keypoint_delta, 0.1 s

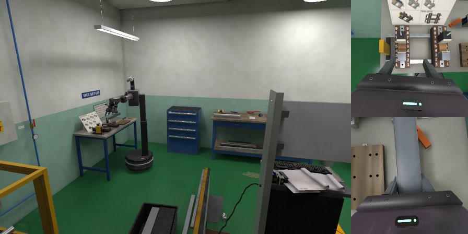R -1219 938 3700, -12 87 -48, -97 0 24, 55. L -1113 749 3063, -47 87 17, 34 0 94, 75. Base. Camera 1052, 0 25 97, 100 0 0

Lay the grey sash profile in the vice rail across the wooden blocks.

R504475456492498500511498494 L500500500 B500500500
